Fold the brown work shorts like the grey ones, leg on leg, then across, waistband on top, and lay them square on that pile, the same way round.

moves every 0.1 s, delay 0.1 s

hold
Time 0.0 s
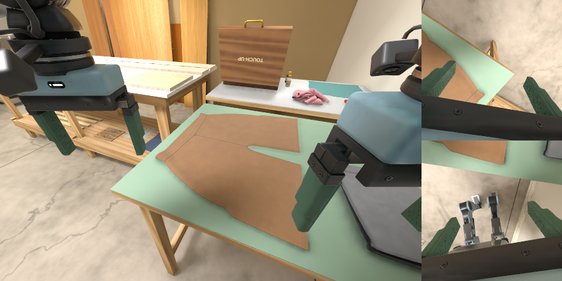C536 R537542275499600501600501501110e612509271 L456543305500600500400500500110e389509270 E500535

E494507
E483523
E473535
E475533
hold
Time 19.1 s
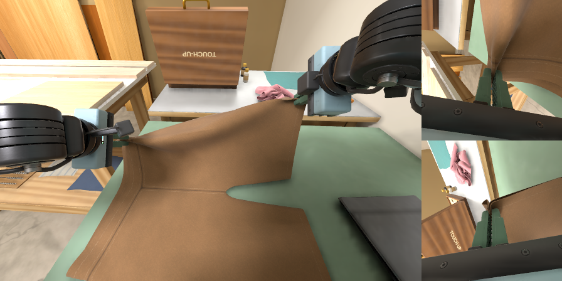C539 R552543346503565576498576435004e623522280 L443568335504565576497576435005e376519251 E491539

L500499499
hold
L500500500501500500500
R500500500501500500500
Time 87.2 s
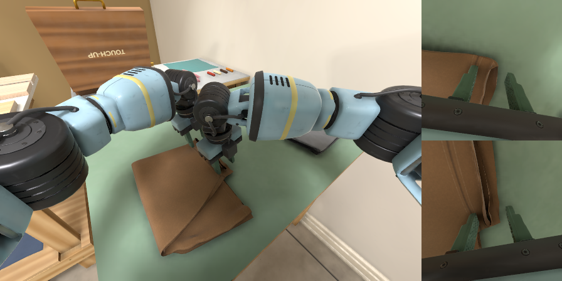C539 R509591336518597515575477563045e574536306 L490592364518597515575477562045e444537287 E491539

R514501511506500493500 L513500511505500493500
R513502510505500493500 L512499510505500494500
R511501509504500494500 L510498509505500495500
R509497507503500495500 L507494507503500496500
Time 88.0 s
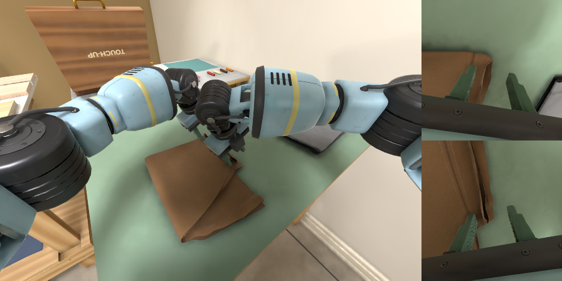C539 R517586341530592525571461559050e575531305 L497586369530592525571461559050e444537287 E491539

R484477485494500508506 L484478485493500508506
R486484488494500507500 L486485487493500507500
R489491491495500505500 L490490490495500506500
R494496495497500503500 L494496495
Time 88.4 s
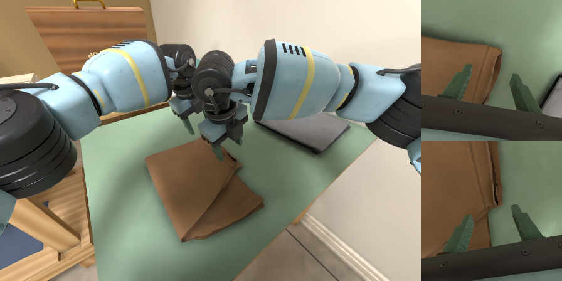C539 R511575335520597517574474562062e575527305 L491576363520597517574474562062e443530286 E491539

hold
hold
hold
R500500498500504500500 L499500498500504500500
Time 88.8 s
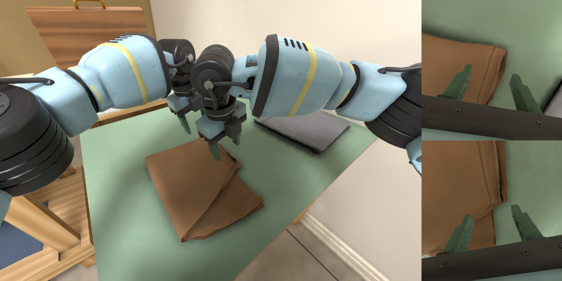C539 R509574334517597515575478563062e575527305 L489575362517597515575477562062e443528286 E491539

R499500495500507500500 L498500498499507501500
R499500492499509501500e500496499 L497500498499509501500
R501500491499510501500e500490498 L497500497500510501500
R502500489500510501500e503488497 L495500497500510501500
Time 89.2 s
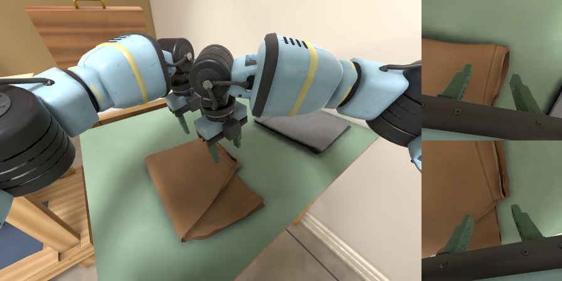C539 R509574331518598512581479554062e574526305 L488575361518598512581479554062e443529286 E491539

R502500487500511501500e504490497 L496500497500511501500
R503500486499512501500e504498499 L496501497500512501500
R503500485499512501500e506500499 L495500498500512502500
R503500484500513501500 L495500498500512502500
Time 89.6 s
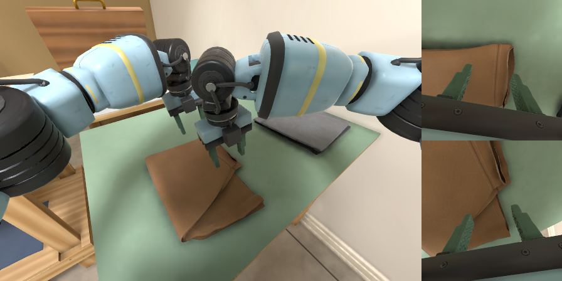C539 R510575327518598509589480541062e576523304 L487575360518598510589480541062e442529286 E491539

R503500483500513501500 L495500497500513501500
R502499484499514501500 L494499497500514501500
R502500485499515501500 L494500496500514502500
R501500486500515501500 L494501496501515502500
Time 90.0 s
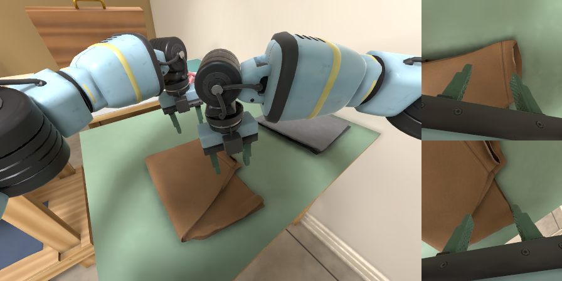C539 R511574319517598504596482522062e578523303 L484575359517598506596482522062e441529286 E491539

R499500487500515502500 L494500496501516502500
R497500489500516502500 L494500496500516502500
R497501491500516502500 L494500496500516501500
R495501492500516501500 L494501496501516501500
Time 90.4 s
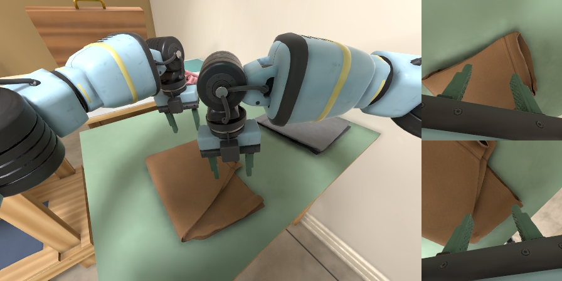C539 R511575313515599500599485496062e580523303 L481575357515599503599485495062e439529286 E491539

R493500494500517501500e498495499 L494501496501516502500
R492500495500517502500 L494500495501517502500
R493500495501517502500 L494500495501518502500
R493501495501518501500 L493500496501518501500
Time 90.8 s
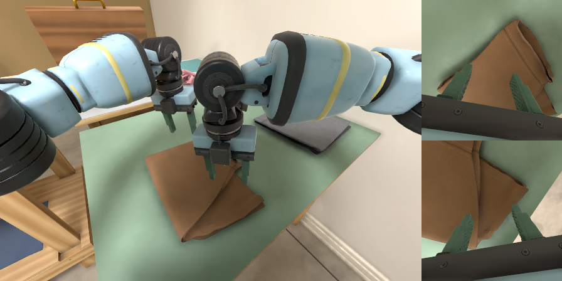C539 R509574311512599497595487473062e579521303 L479575355514599501595487473062e436529286 E491539

R492501495501518501500 L493501496501518501500e492496499
R492500495501518502500 L493501495501518501500
R492500494501518502500 L494500495502518501500
R493502495501518501500 L493502495502518501500
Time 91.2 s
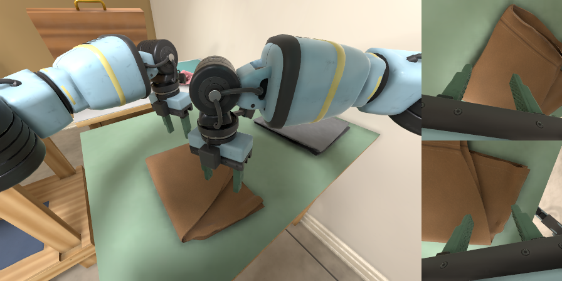C539 R505576309509600496585490448062e578521303 L476576353512599499584489447062e433529286 E491539

R492501495501519501500 L493501496502518501500
R492501495501519502500e499504501 L493500496502518501500
R493501495502518502500 L494500495502519501500
R493501495502519501500 L494501495502519501500
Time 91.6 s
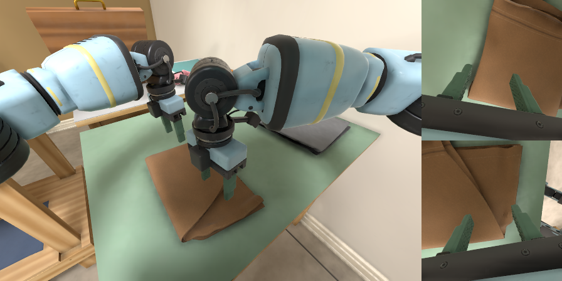C539 R501576306505600495564493423062e576520303 L472576350510600499563493423062e428528285 E491539

R492500495502519501500 L494500495502518501500
R492501495501518501500 L493501495501518500500
R492501496501518501500 L493502496501518500500
R492502496502519500500 L494502496502518500500
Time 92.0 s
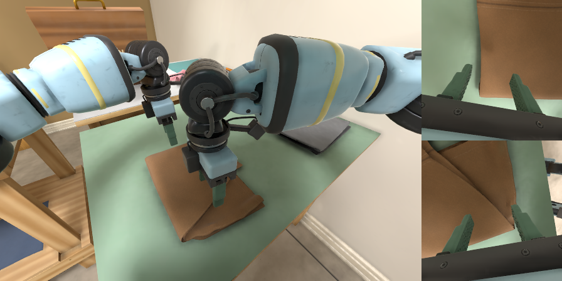C539 R498576304502600496539496408062e575520303 L470576348509600499539496408062e423528284 E491539

R493502495502518500500 L494501496502518500500
R493501495502518500500 L494502495502518500500
R493502496502518500500e493492498 L494502495502518500500
R493502496502518500500 L494502496502518499500
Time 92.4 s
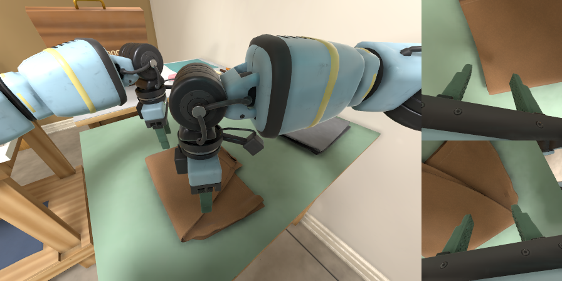C539 R495577302501600499515499401062e572518303 L467577347509600500515499401062e418529283 E491539

R493501495502518500500 L494502496501517499500
R494502495502517500500 L494502496501517500500
R494502496502516500500 L494502496502517500500e491498497
R494502496502516500500 L495502496502517499500
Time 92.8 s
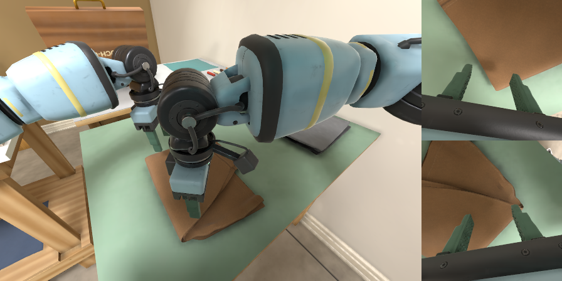C539 R492577300501600501488502401062e569515302 L464578345509600500488501401062e414530282 E491539

R494502496502517499500 L495502495501516499500
R494502496501516499500 L494502496501516499500
R494502496501515500500 L495502496501515499500
R494502497502515500500 L495502496501515499500
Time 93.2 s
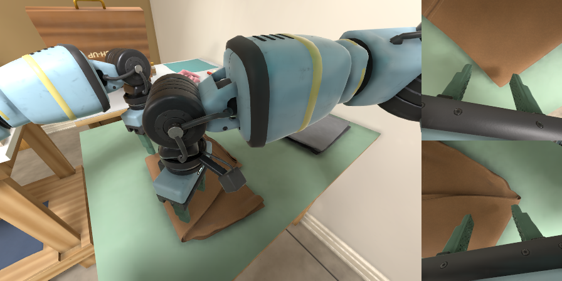C539 R489578297502600504461504408062e565513301 L462579343511599500460505408062e410530280 E491539

R495502497502515499500 L495502496501515499500
R495503496501514499500e490494497 L495502496501514499500
R495503496501513499500e490492496 L496503497501513499500
R495502496501513499500e490495497 L496503497500513499500
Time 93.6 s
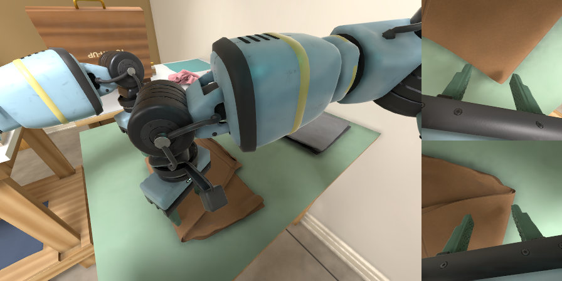C539 R487580296504600505442507419062e561511300 L460580341513599499441507419062e407532279 E491539

R495502497501513499500 L496502496500512499500
R496503497501512499500 L496502496500511498500
R496502497501511499500 L496502497501511498500
R497502497501510499500 L497502498501511499500
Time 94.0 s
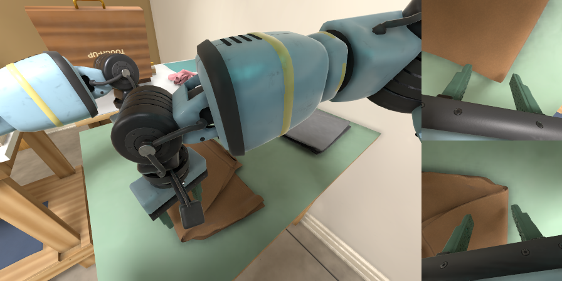C539 R485580294507600506427509432062e557509299 L458580339515599497428509432062e405533278 E491539

R497502497501510499500 L497502498500510500500
R497502497500509500500 L497502497500509499500
R497501498500508500500 L497502498500508499500
R498501499
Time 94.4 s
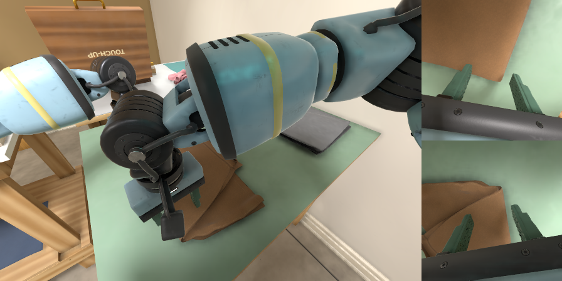C539 R483581293508600506419510442062e554508298 L457581338515599496419510442062e403534278 E491539

L500500499500501500500
R500500500500500500500
R500500500 L500500500
hold
R500503500 L500503500
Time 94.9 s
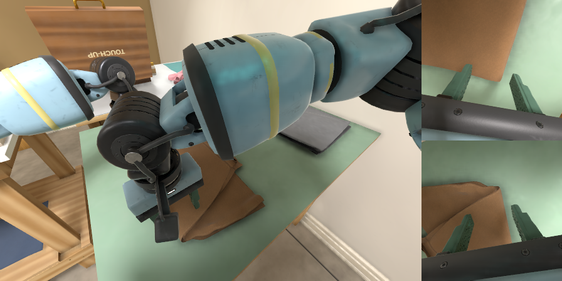C539 R483581293508599505417510446062e553508298 L456581338515599495417510445062e403535278 E491539

R501507501 L500507500
R501510501 L500510500
R500510501 L499511500
R500511501 L499511499
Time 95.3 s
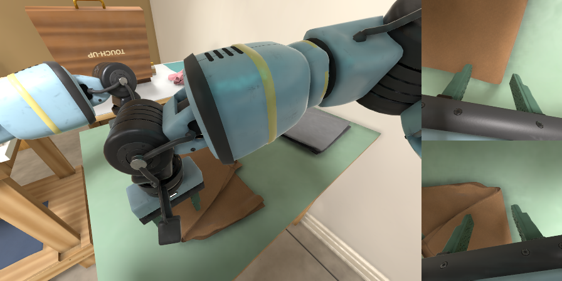C539 R483585293509599505417510445062e553509299 L456585338515599495417510445062e403536278 E491539

R500512501 L499512499
R500512501 L500513500
R501512501 L500513500
R501512501 L499512500
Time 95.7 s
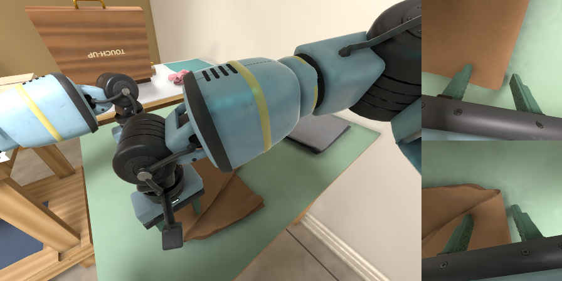C539 R483590294509599505417510445062e552512300 L456590338515599495417510445062e402539278 E491539

R500511501 L499511499500500501500
R500509501 L500510499
R500507502 L500508500
R500505501 L500505500
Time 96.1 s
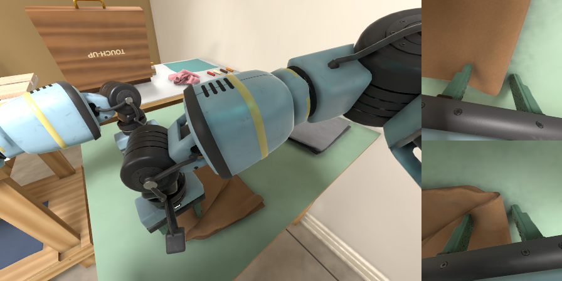C539 R483594294508599505417510445062e552515301 L456595338515599495417510445062e402541278 E491539

hold
hold
R501503501499500501500
hold
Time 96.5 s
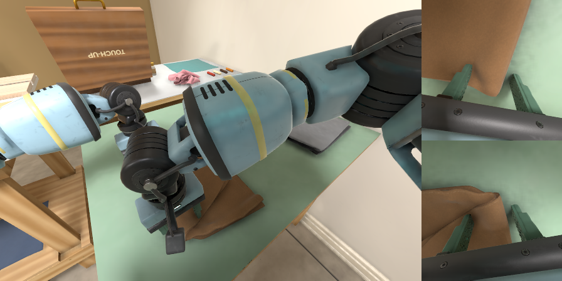C539 R483595295509599506417510446062e551515301 L456595338515599496417510446062e401542278 E491539

hold
hold
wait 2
R501502501500500500494 L500503501499500500494
R502502502500500499489 L501502502499500500489
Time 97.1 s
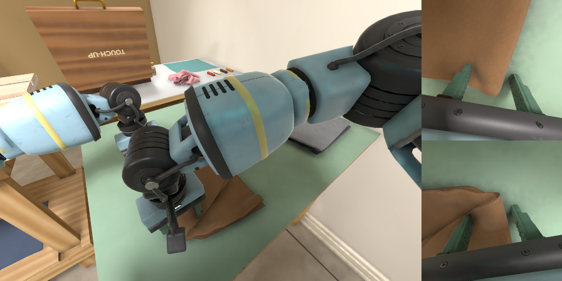C539 R483594295508600506417510446062e552515301 L456595338515599496417511446059e401542278 E491539

R503502503500500499500 L502502502500500500500
R503502502500500499492 L502502502500500499494
R503502502500500499500 L502502502500500499500
R503502502500500499495 L502503502501500499492
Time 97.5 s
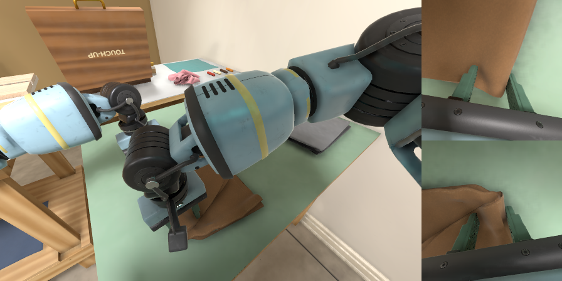C539 R485594295510599507417512446043e552515301 L457595338517598496417512446045e402542278 E491539

R503502502501500498500 L503503502501500499500
R503502502501500498494e497496498 L502503502501500499495
R503502502501500498500 L502502502501500498500
R504503502501500497493 L502503502501500497494
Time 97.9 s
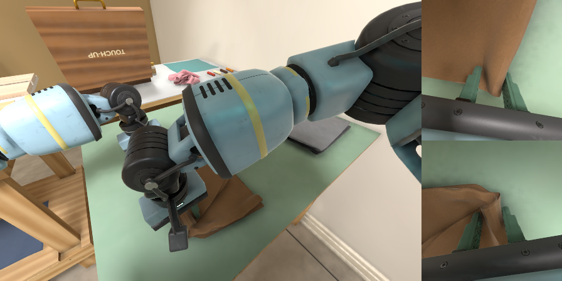C539 R486594296513599508417515446033e551514300 L458595339519598498417515446033e402542278 E491539

R504502502502500496500 L503503502502500497500
R504502502502500496494 L503502502502500496493
R504502502503500495500 L503502503503500495500
R504502503503500494493 L503503503503500495494e494501497
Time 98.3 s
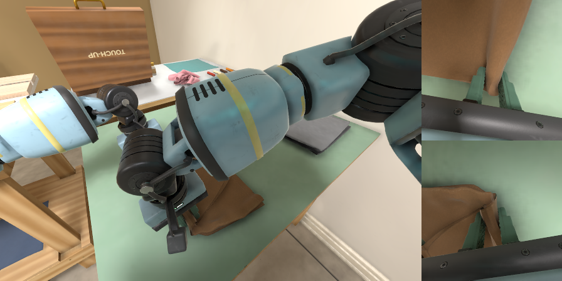C539 R487594297518598512418521447022e549512300 L459594340525597501418522447022e400543277 E491539

R503502502503500495500 L502502502503500496500
R504502502502500496494 L502502502502500497493
R504502502 L503502503501500498500
R504502502 L503503502
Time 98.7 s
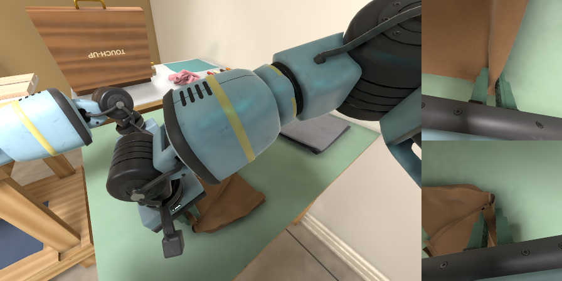C539 R488594298524596516420529448013e546511298 L461594341531595505420529448013e398544276 E491539

hold
R502502501
R501502501500500500493 L500503501500500500494
R501502501500500500493
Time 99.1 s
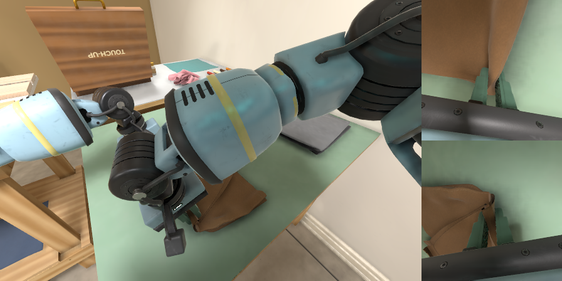C539 R488594298524596516420529448011e546511298 L461594341531595506420529448010e398544276 E491539

R502503501500500499495 L501505501499500500495
R502503500499500499495 L500505501499500500495
R501503500499500500495 L499506500
hold
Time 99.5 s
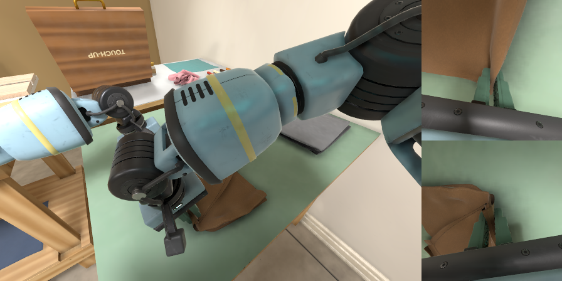C539 R489594298525596516420529448011e546511298 L461593341532595506420530448008e398544276 E491539

hold
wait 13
R502496501 L501500501
R503489502 L502493502
R504484503 L503487503
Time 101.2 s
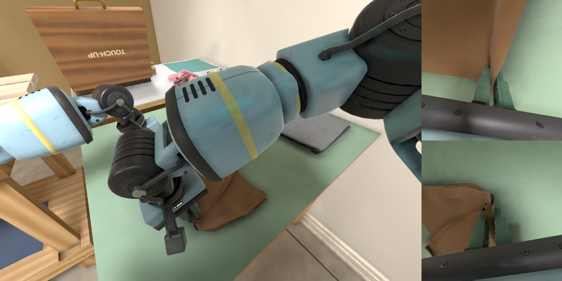C539 R489592298524596516420529448011e546510298 L462592341532595506420530448007e398543276 E491539

R505481503 L503481503
R505478502 L504477503
R505476503e510494499 L505475504
R505476504e512499502 L505475504
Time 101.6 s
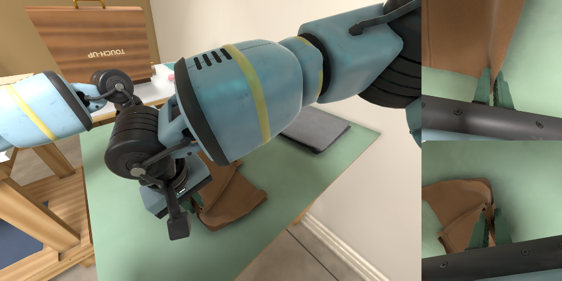C539 R491584299524596516420529448011e550506297 L463585342531595505420529448007e400540277 E491539

R506475505e512496500 L506474505
R507474505 L507473505
R507472504 L507472505
R508471505 L507471505
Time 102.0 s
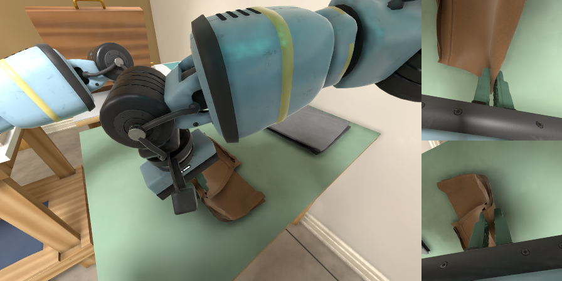C539 R494572302524596516420529448011e556504297 L466572345531595505420529448007e405534279 E491539

R508472505 L507472506
R508472506 L508472506500499500500
R508472507500499500500 L508472506
R510473508 L508472506500499500500
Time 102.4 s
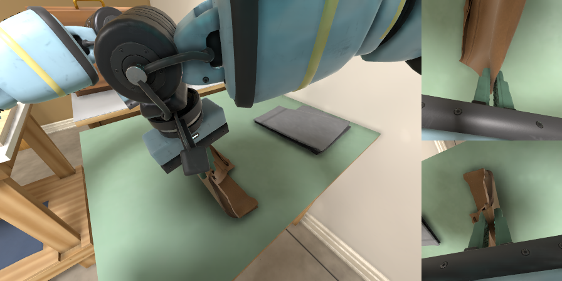C539 R497561304524596516420529448011e561500294 L469561347531595505420529448007e411528280 E491539

R510474508500499500500 L508473507500498500500
R510474508500498500500 L507474507501498500500
R510475508500498499500 L506475506501498500500
R510477508500497499500 L506476506500497500500
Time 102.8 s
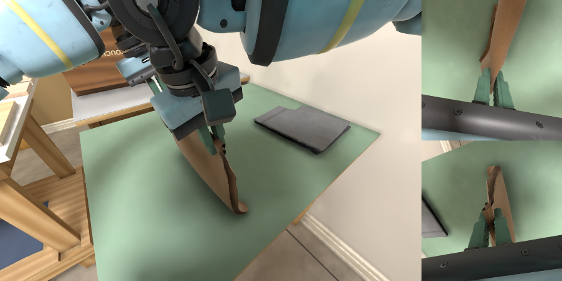C539 R502548308524596516421529445011e566496292 L473548350531595506421529446007e420521282 E491539

R510478509500497500500 L506478506500497500500
R510480508500498500500e508493494 L506480506500498500500
R508482507500498500500e506493494 L506482506500498500500
R507484507 L505484505501497500500
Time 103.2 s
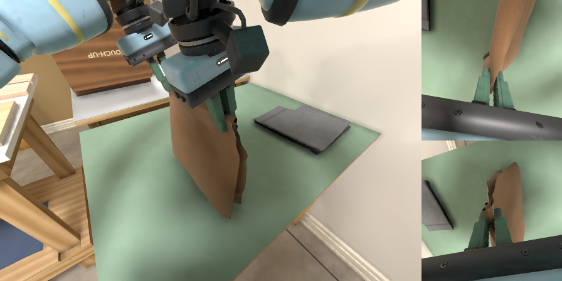C539 R506538311523596517424529442011e569494290 L475539353531595507423529443007e431516282 E491539

R507487506500499500500 L504486504
R504493503 L502492502500499500500
hold
hold
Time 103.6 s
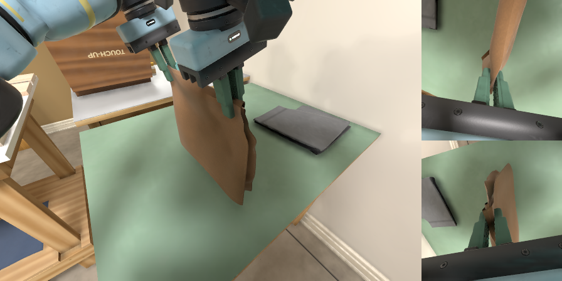C539 R508534314523596518424529441011e571492289 L477534354531595508425529441007e440512281 E491539

hold
hold
L500500500
hold
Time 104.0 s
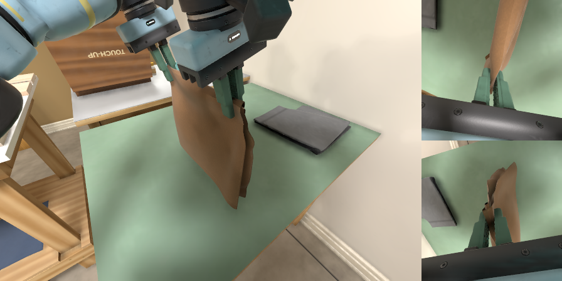C539 R508534314523596518424529441011e571492289 L477534354531595508425529441007e441512281 E491539

hold
hold
hold
hold
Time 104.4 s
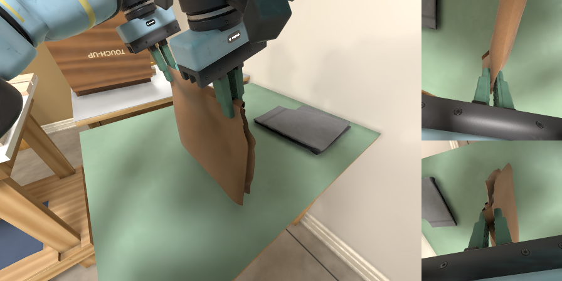C539 R508534314523596518424529441011e571492289 L477534354531595508425529441007e441512281 E491539

hold
hold
hold
hold
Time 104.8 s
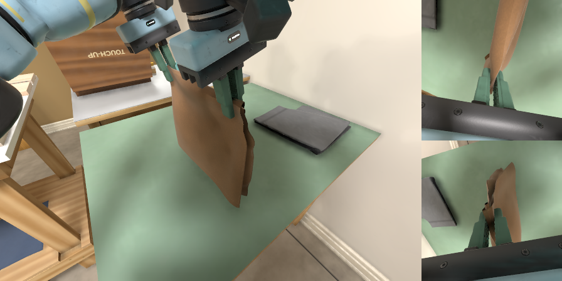C539 R508534314523596518424529441011e571492289 L477534354531595508425529441007e441512281 E491539

hold
hold
hold
hold
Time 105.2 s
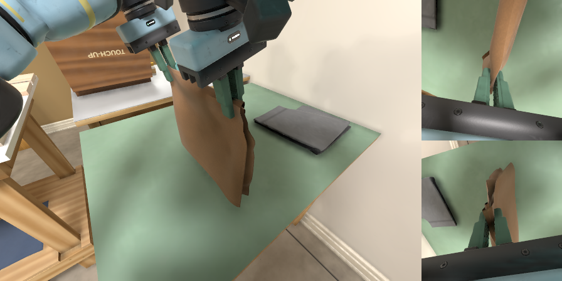C539 R508534314523596518424529441011e571492289 L477534354531595508425529441007e440512281 E491539

hold
hold
hold
hold
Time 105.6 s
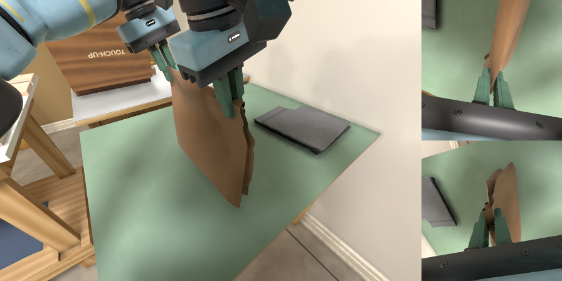C539 R508534314523596518424529441011e571492289 L477534354531595508425529441007e440512281 E491539

hold
hold
hold
hold
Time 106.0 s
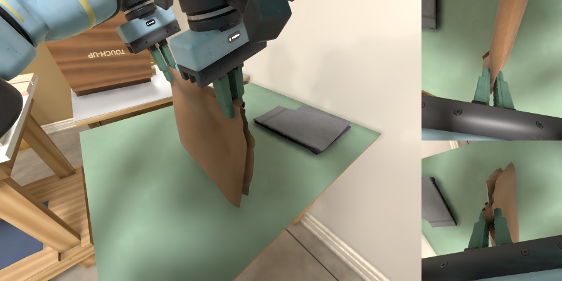C539 R508534314523596518424529441011e571492289 L477534354531595508425529441007e441512281 E491539

hold
hold
hold
hold
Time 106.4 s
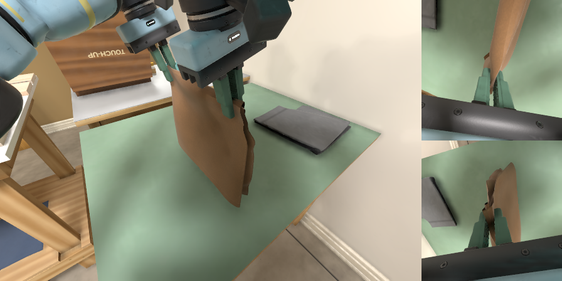C539 R508534314523596518424529441011e571492289 L477534354531595508425529441007e441512281 E491539

hold
hold
hold
hold
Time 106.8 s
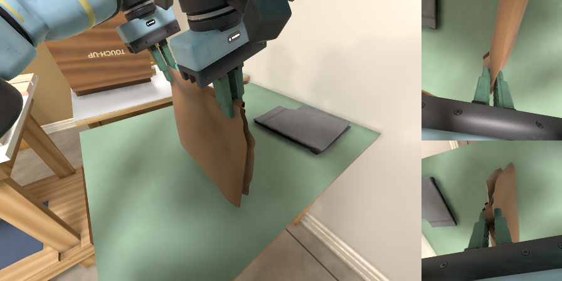C539 R508534314523596518424529441011e571492289 L477534354531595508425529441007e441512281 E491539

hold
hold
hold
hold
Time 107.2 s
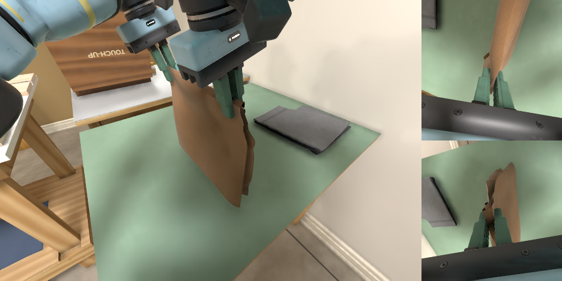C539 R508534314523596518424529441011e571492289 L477534354531595508425529441007e441512281 E491539

hold
hold
hold
hold
